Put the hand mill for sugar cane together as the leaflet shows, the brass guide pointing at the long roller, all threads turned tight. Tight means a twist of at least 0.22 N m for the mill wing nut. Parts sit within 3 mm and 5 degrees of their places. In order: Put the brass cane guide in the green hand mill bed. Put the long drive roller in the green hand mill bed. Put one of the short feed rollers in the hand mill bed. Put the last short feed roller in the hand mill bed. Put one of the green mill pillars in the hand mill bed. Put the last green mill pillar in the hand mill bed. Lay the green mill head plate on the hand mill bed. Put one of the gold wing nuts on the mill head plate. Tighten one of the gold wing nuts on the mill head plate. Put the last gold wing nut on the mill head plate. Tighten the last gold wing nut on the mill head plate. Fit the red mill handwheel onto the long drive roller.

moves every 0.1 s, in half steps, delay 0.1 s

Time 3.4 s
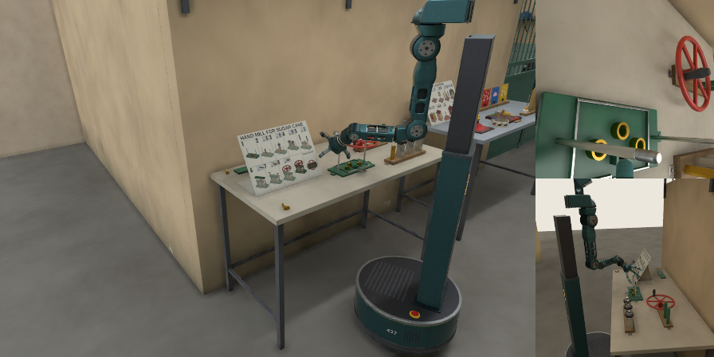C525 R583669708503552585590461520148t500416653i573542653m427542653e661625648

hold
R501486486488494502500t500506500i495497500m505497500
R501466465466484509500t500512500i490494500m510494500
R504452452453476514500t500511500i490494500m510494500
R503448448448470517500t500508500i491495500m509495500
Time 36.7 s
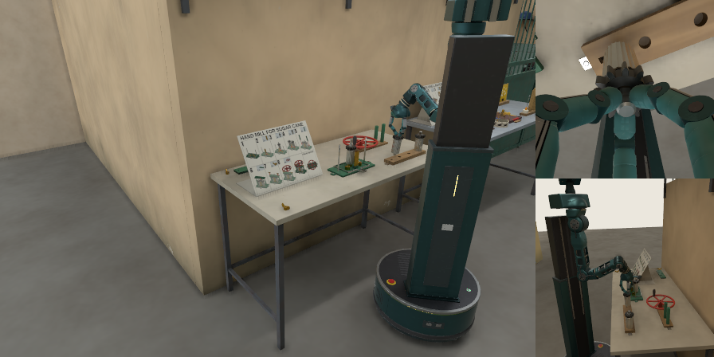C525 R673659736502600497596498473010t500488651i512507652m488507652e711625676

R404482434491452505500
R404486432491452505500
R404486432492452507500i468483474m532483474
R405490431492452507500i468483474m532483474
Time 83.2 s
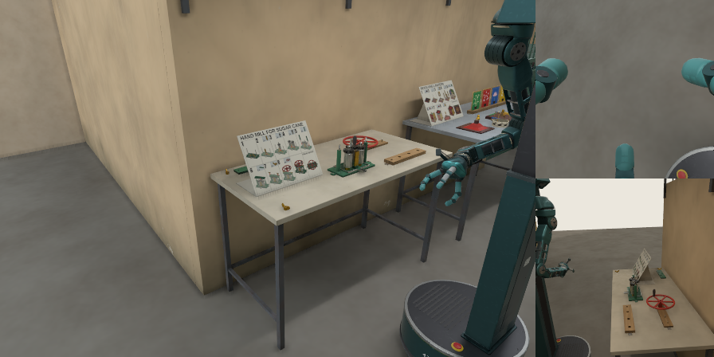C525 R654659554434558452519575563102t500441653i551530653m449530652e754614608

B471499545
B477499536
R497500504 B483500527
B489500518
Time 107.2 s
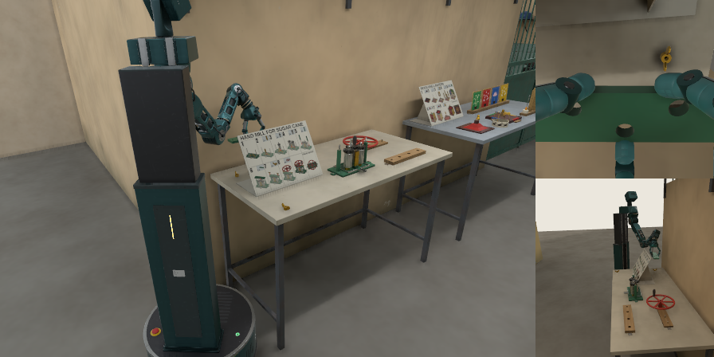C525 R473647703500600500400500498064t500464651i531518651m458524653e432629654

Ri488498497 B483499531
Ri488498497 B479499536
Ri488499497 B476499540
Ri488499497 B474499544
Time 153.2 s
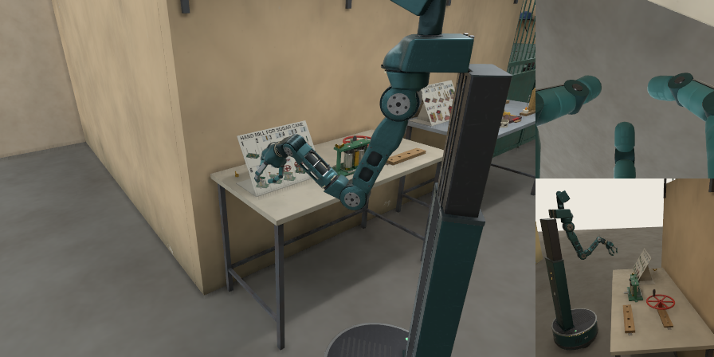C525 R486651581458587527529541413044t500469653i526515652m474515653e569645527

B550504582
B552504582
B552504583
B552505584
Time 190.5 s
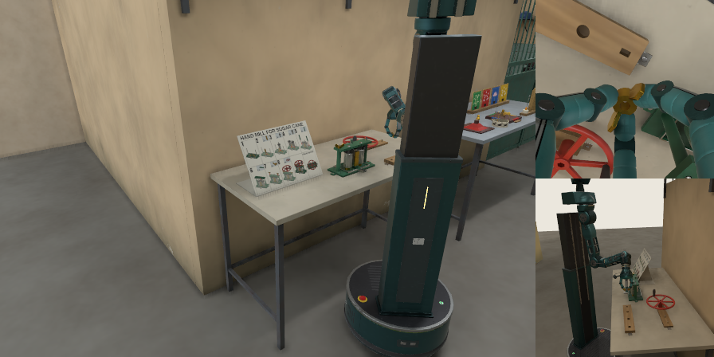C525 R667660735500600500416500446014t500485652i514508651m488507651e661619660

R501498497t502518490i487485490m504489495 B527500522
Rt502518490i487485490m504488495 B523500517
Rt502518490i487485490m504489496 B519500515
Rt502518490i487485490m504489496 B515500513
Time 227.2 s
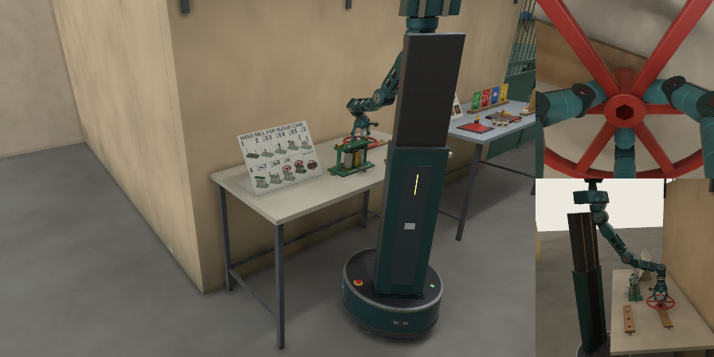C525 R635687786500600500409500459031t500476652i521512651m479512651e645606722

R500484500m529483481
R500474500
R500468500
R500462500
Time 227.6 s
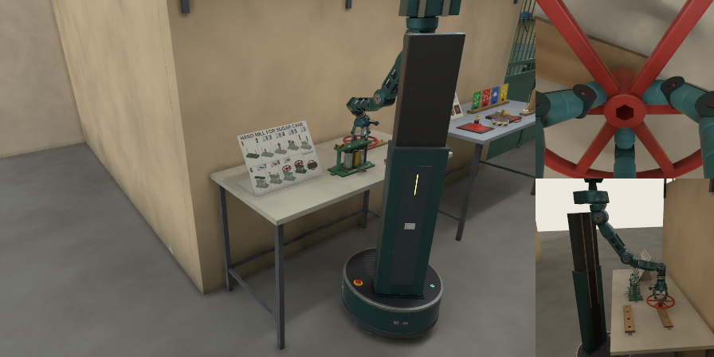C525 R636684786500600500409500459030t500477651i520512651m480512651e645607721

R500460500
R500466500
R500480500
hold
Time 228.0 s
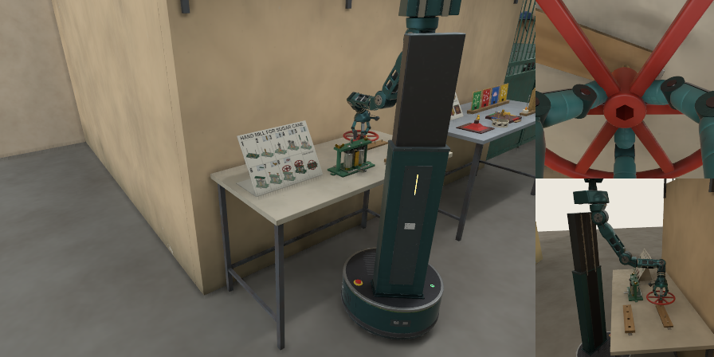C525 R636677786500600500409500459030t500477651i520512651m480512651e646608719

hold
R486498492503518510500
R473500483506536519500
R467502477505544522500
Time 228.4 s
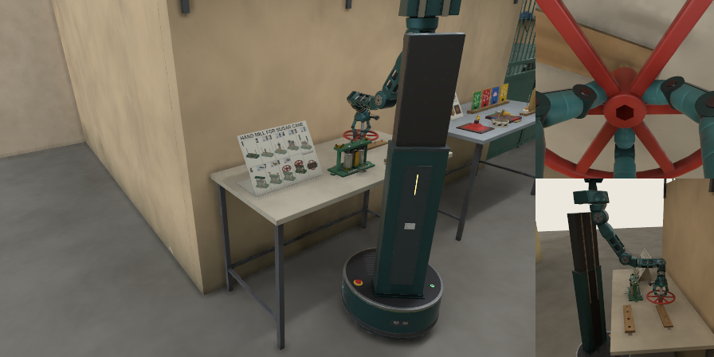C525 R634677786497600501407498463030t500477651i520512651m480512651e646608719

R466500475503546521500
R462500477503546521500
R462500480503546521500
R462498477503546521500
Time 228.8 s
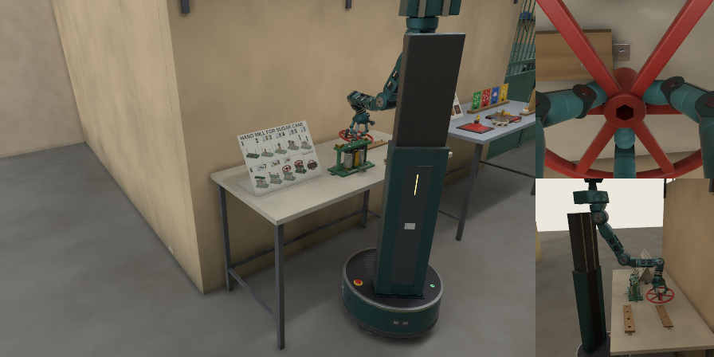C525 R626677781483598508402483496030t500477651i520512651m480512651e647610716

R462498475500546521500
R462496475499546519500
R460494476499546519500
R462494475498546517500
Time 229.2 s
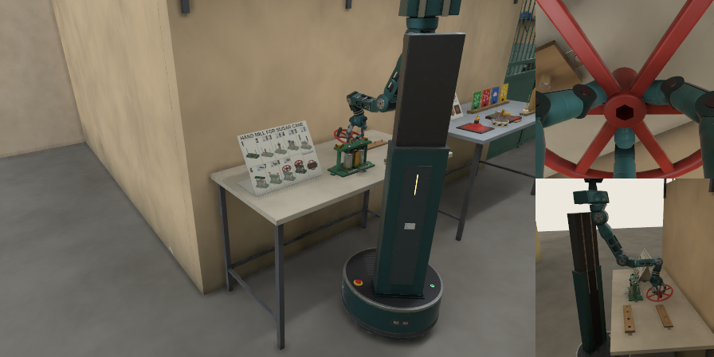C525 R617678776473595517410469530030t500477651i520512651m480512651e647611713

R462492475498546517500
R462488475498548517500
R462484475497548515500
R462480477497548515500i473483482m528482481
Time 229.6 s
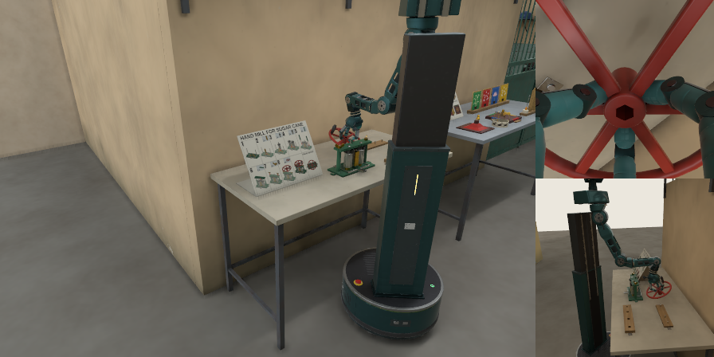C525 R609676771469591527430459559030t500477651i520512651m480512651e647613709

R462478477497548515500i473483482m528482481
R464476476494548515500i473483482m528482481
R468470479493548513500i473483482m528482481
R470466478493548513500i473483482m528482481
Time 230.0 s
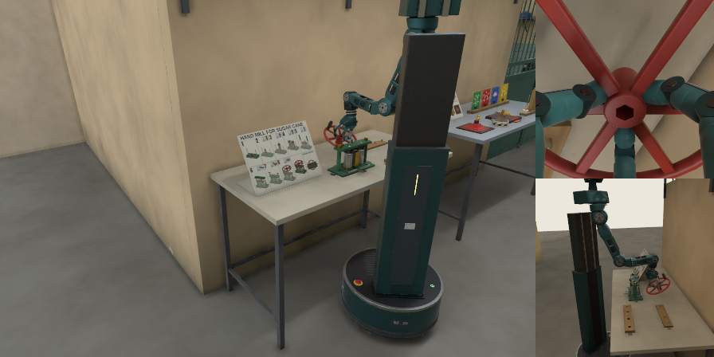C525 R600672766471589535461455580030t500477651i520512651m480512651e647614705

R471464477493548513500i473483482m528482481
R475462475492546511500i473483482m528482481
R477460474491548512500i473483482m528482481
R480456472489548513500i473483482m528482481
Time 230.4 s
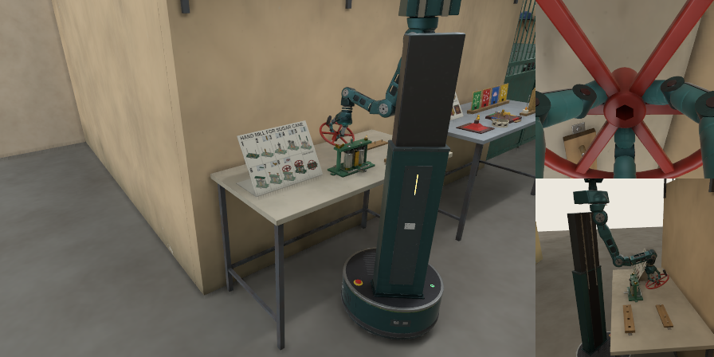C525 R594665762477589540495458591030t500477651i520512651m480512651e647615703

R486456471486546512500i473483482m528482481
R491456466484546509500i473483482m528482481
R496456463481546508500i473482482m528482481
R501456461481546508500i473482482m528482481
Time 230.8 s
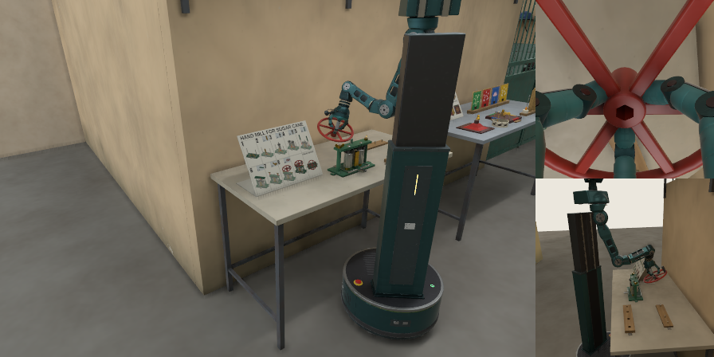C525 R591656755485591538531468590030t500477651i520512651m480512651e647615700

R505458459481546506500i473482482m528482481
R510462456480546502500i473482482m528482481
R515466453479546500500i473482482m528482481
R521472450479546500500i473482482m528482481
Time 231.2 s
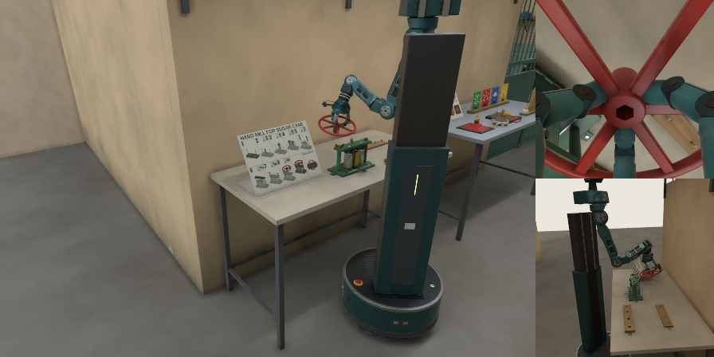C525 R592647746493596528561482577030t500477651i520512651m480512651e647616698

R525478450478546498500i473482482m528482481
R528484446478546498500i473482482m528482481
R529488445481546499500i473482482m528481481
R528494443484546500500i473482482m528481481
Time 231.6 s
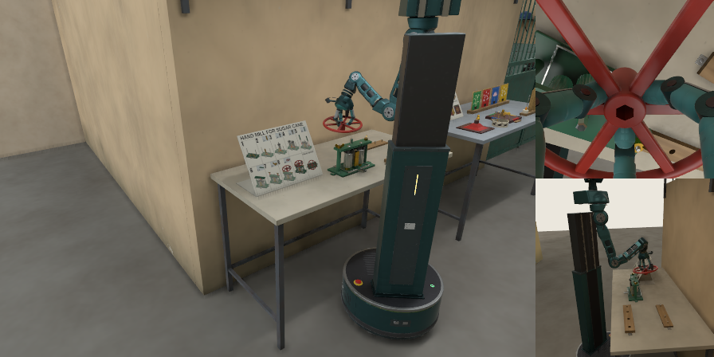C525 R597643734501599513584492553030t500477651i520512651m480512651e651617694

R530500443487548500500i473482482m528481481
R533504443490550503500i473482482m528481481
R531504449494546506500i473482482m528481481
R518500467498528505500i473482482m528481481
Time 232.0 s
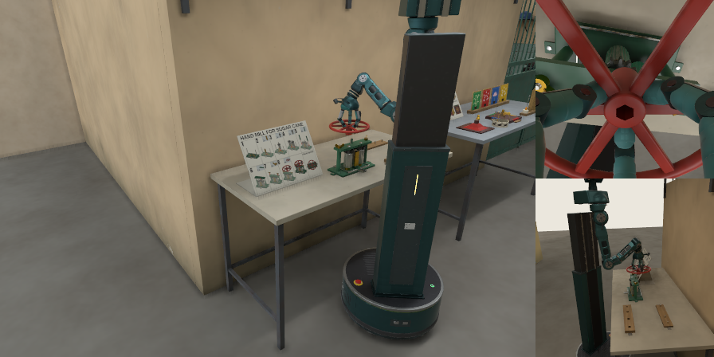C525 R604643722503600502598497520030t500477651i520512651m480512651e660619684

R508498489i473482482m528481481
Ri473482482m527481481
Ri473482482m527481481
Ri473482482m527481481
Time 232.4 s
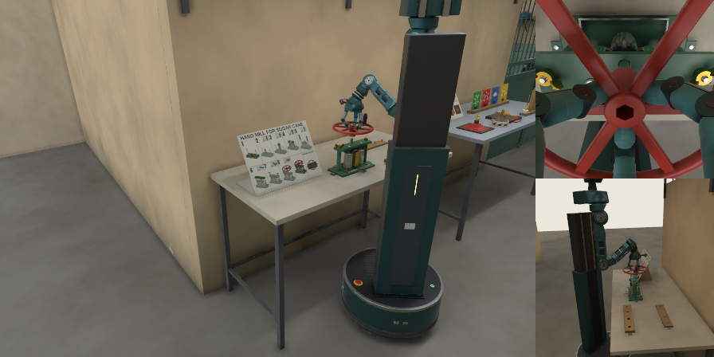C525 R606644718500600501600500508030t500477651i520512651m480512651e665620679

Ri473482482m527481481
R502500499i473482482m527481481
R500510500i473482482m527481481
R500516500i473482482m527481481
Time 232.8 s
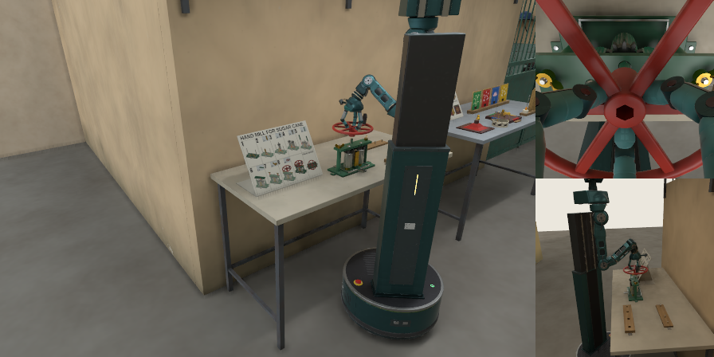C525 R606644718500600501600500508030t500477651i520512651m480512651e665620679

R500516500i473482482m527481481
R500514500i473482482m527481481
R500512500i473482482m527481481
R502508499i473482482m527481481
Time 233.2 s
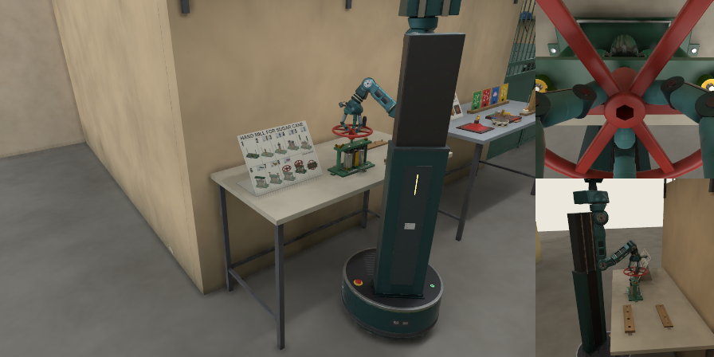C525 R606648718500600501600500508030t500477651i520512651m480512651e666620678

R502502499502500499500i473482482m527481481
Ri473481482m527481481
Ri473481482m527481481
Ri473481482m527481481
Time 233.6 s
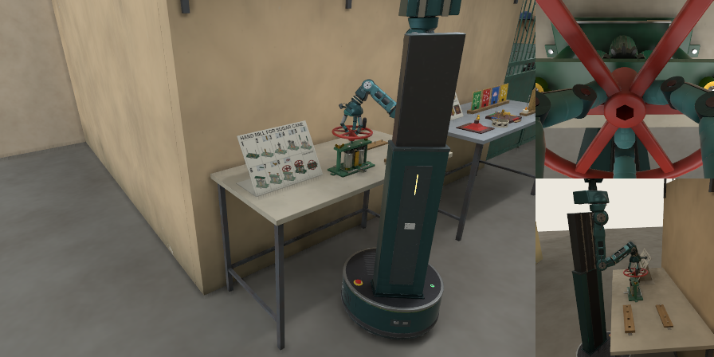C525 R606650718501600502600499508030t500477651i520512651m480512651e667620677

R500502500i474481482m527481481
R500510500i474481482m527481481
R500516500i474481482m527481481
R502516499i474481482m527481481
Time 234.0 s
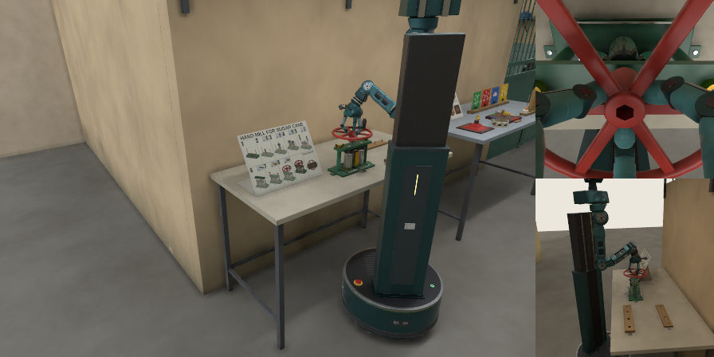C525 R606652718501600502600499508030t500477651i520512651m480512651e667620677

R502514499i474481482m527480481
R500510500i474481482m527480481
R500506500i474481482m527480481
Ri474481482m527480481
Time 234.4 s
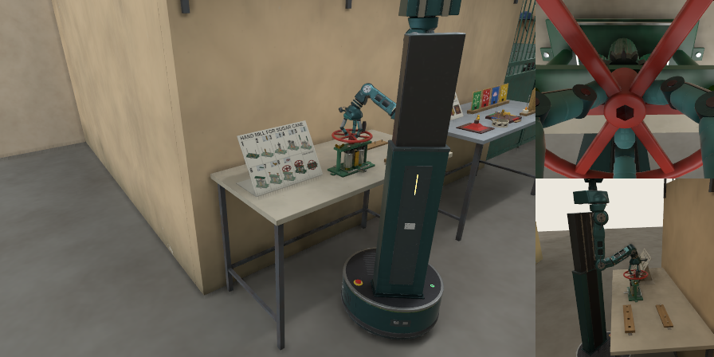C525 R606655718501600502600499508030t500477651i520512651m480512651e668619676

Ri474481482m527480482
Ri474481482m527480482
Ri474481482m527480482
R500504500t500512495i486490493m514489493
R500502500t500500501i499500500m501500500
R500500500t500499500i501500500m499500500
Rt500499500i501500500m499500500
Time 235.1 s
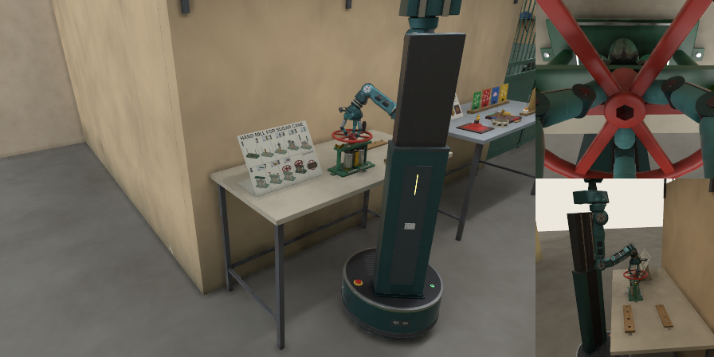C525 R606654718501600502600499508032t500476652i521512651m479512652e668619676

Rt500498499i501501499m499501499
Rt500498500i502501500m498501500
Rt500490500i508505500m491505500
Rt500488501i510506501m490506501
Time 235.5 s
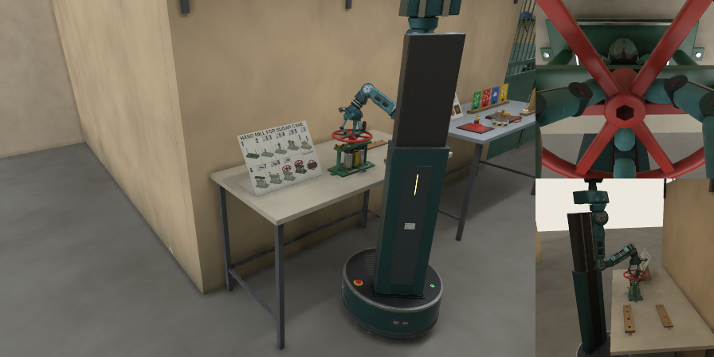C525 R606655718501600502600499508037t500473651i523513651m477513651e668619676

R500490500t500492501i507504501m493504501
R500472500t500493501i507504501m493504501
R494456494498496505500t500490500i509505500m491505500
R484448484498490513500t500486500i513507500m488507500
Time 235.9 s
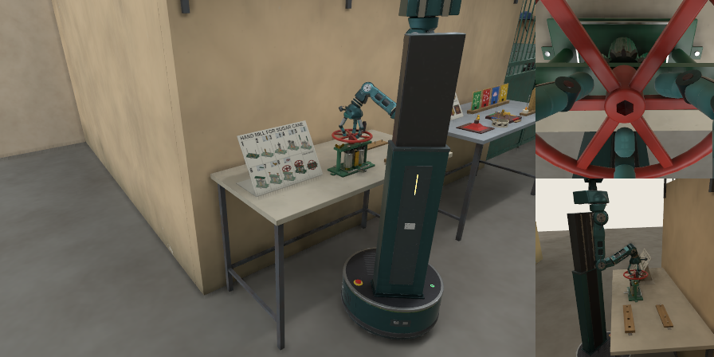C525 R606652718501600502600499508059t500462652i532519652m468519652e667620677

R470448466498480526500t500484500i515508500m485508500
R452454446499472539500t500488500i511507500
R447460429501466547500m493504500
R453460418503464551500t500498500
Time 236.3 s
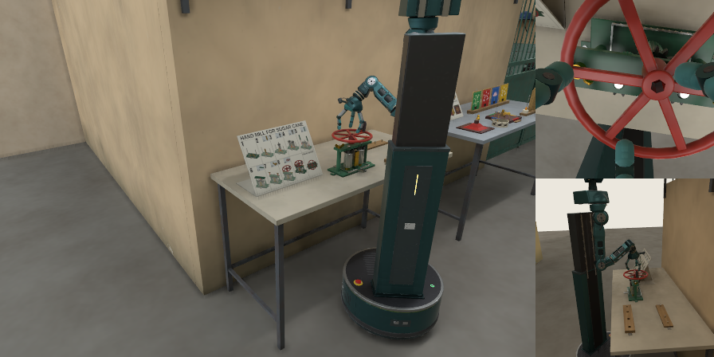C525 R599641711482598500596517522094t500444653i548528652m452527653e669619676

R465460412506466553500
R480460409511468553500
R498462405513468552500
R518468404515470553500
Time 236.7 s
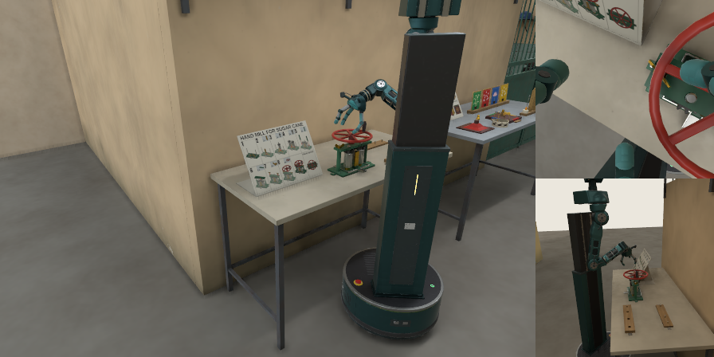C525 R591632692448585495575548546099t500442653i550529652m450529653e682616666

R526490415516474550500
R524524435515480544500
R515536460510488531500
R506522485
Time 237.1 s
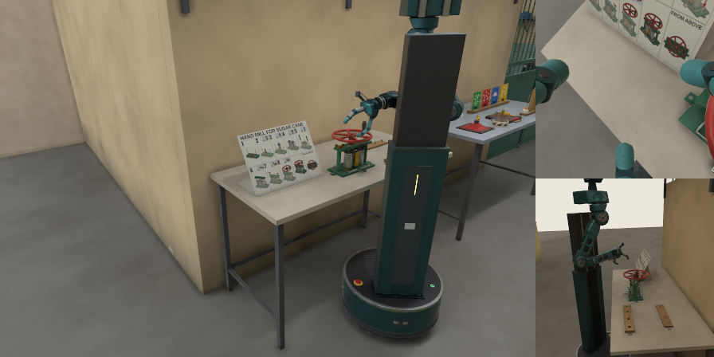C525 R594630674422562491543563564099t500442653i550529652m450529653e703606656

hold
hold
R499500498
hold
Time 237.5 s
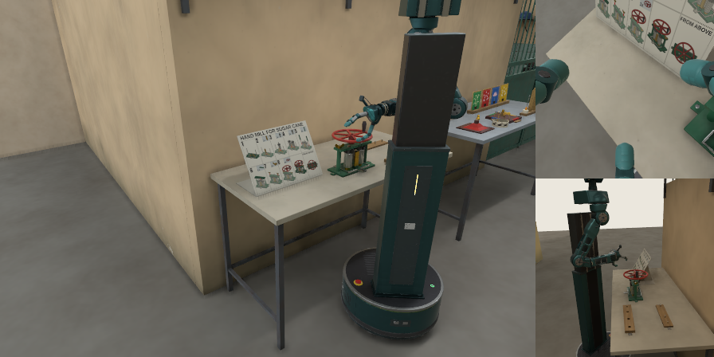C525 R595632672419558491538564566099t500442653i550529652m450529653e705605655

hold
hold
hold
hold
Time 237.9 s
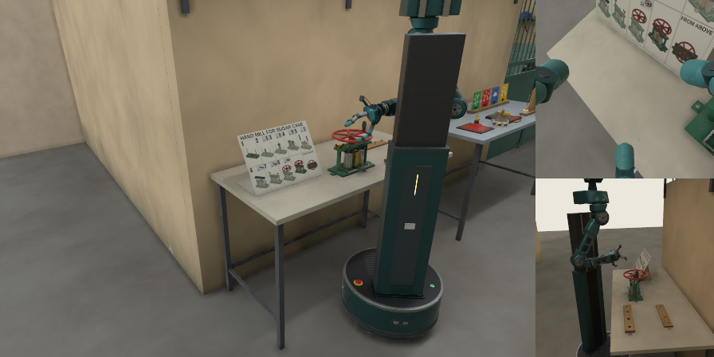C525 R595632672419558491538564566099t500442653i550529652m450529653e705605656

hold
hold
hold
hold
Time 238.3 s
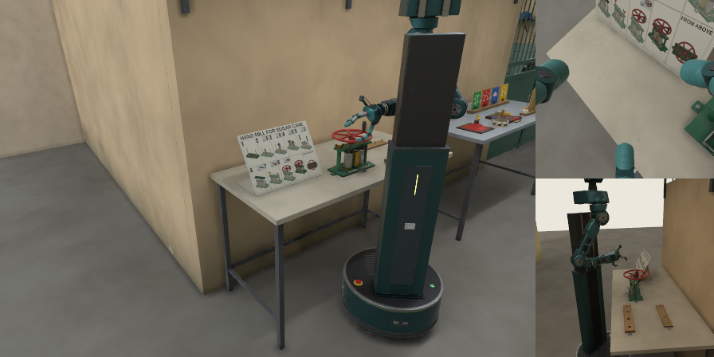C525 R595632672419558491538564566099t500442653i550529652m450529653e705605656

hold
hold
hold
hold
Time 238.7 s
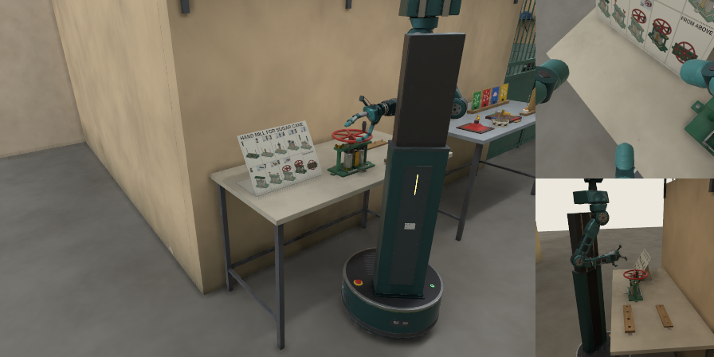C525 R595632672419558491538564566099t500442653i550529652m450529653e705605656

done
